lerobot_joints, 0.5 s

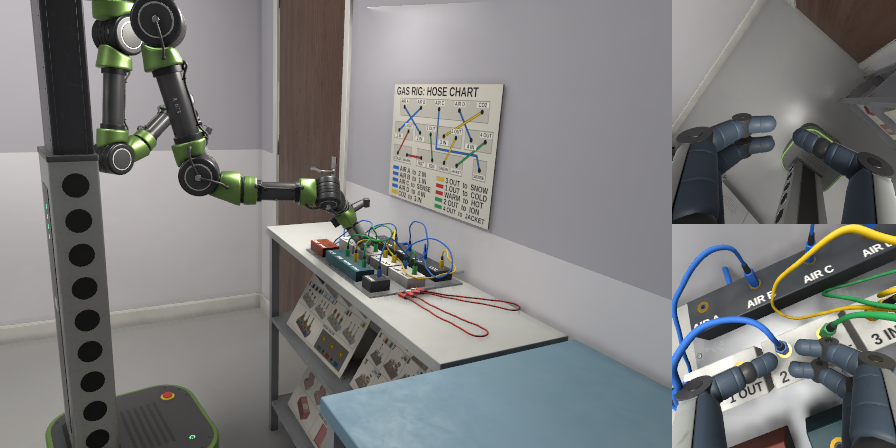R joints 23 7 81 51 -59 65, 630 -369 895, 56 -20 -80, -44 -89 -8, 13, tips 0 -15 128, 12 19 131, -12 11 129. L joints 26 -14 141 27 -110 100, 359 341 1058, 11 33 -94, 48 -84 -24, 16, tips 0 17 130, 12 -16 131, -12 -16 130. Torso joints 743. Base. Camera -299 -1572 1334, 54 80 -24, 83 -55 3
{"right_j1.pos": 23.0, "right_j2.pos": 7.1, "right_j3.pos": 81.1, "right_j4.pos": 50.9, "right_j5.pos": -59.1, "right_j6.pos": 65.0, "right_grip.pos": 10, "right_thumb_x.pos": 0.0, "right_thumb_y.pos": -14.8, "right_thumb_z.pos": 128.4, "right_index_x.pos": 11.5, "right_index_y.pos": 18.6, "right_index_z.pos": 131.2, "right_middle_x.pos": -11.5, "right_middle_y.pos": 11.1, "right_middle_z.pos": 128.8, "left_j1.pos": 25.9, "left_j2.pos": -14.1, "left_j3.pos": 140.6, "left_j4.pos": 27.2, "left_j5.pos": -109.6, "left_j6.pos": 100.2, "left_grip.pos": 13, "left_thumb_x.pos": 0.0, "left_thumb_y.pos": 17.1, "left_thumb_z.pos": 129.8, "left_index_x.pos": 11.5, "left_index_y.pos": -16.0, "left_index_z.pos": 130.7, "left_middle_x.pos": -11.5, "left_middle_y.pos": -16.1, "left_middle_z.pos": 130.5, "t1.pos": 742.9, "forward.pos": 0.0, "left.pos": 0.0, "turn_left.pos": 0.0}

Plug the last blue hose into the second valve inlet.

{"right_j1.pos": 24.7, "right_j2.pos": 3.5, "right_j3.pos": 86.0, "right_j4.pos": 55.4, "right_j5.pos": -58.7, "right_j6.pos": 61.0, "right_grip.pos": 11, "right_thumb_x.pos": 0.0, "right_thumb_y.pos": -15.6, "right_thumb_z.pos": 129.1, "right_index_x.pos": 11.5, "right_index_y.pos": 16.3, "right_index_z.pos": 130.9, "right_middle_x.pos": -11.5, "right_middle_y.pos": 15.0, "right_middle_z.pos": 130.8, "left_j1.pos": 25.9, "left_j2.pos": -14.1, "left_j3.pos": 140.5, "left_j4.pos": 27.2, "left_j5.pos": -109.5, "left_j6.pos": 100.2, "left_grip.pos": 13, "left_thumb_x.pos": 0.0, "left_thumb_y.pos": 17.6, "left_thumb_z.pos": 130.0, "left_index_x.pos": 11.5, "left_index_y.pos": -15.5, "left_index_z.pos": 131.1, "left_middle_x.pos": -11.5, "left_middle_y.pos": -15.3, "left_middle_z.pos": 130.9, "t1.pos": 742.9, "forward.pos": 0.1, "left.pos": 0.0, "turn_left.pos": 0.0}
